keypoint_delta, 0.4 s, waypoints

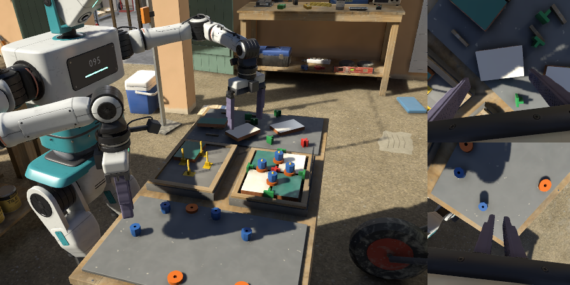R -221 533 670, 0 100 0, 19 0 -98, 18. L 88 579 1206, -3 100 1, 80 2 60, 123. Camera 659, -2 48 88, 100 4 0

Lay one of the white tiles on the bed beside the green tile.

R500500500 L500543508511499488509501490
